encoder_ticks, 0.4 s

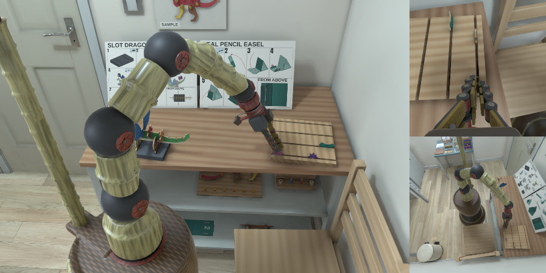R joints 5 2 48 85 -44 38 94, 615 -167 796, 20 -45 -87, -91 -42 0, 4. Torso joints 37. Base. Camera -315 -550 1691, 60 47 -65, 59 -81 -4
2102,2071,2593,3018,1547,2478,3121,4,37,0,0,2048

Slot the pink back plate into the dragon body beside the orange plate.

2101,2055,2582,3030,1560,2485,3096,0,37,0,0,2048
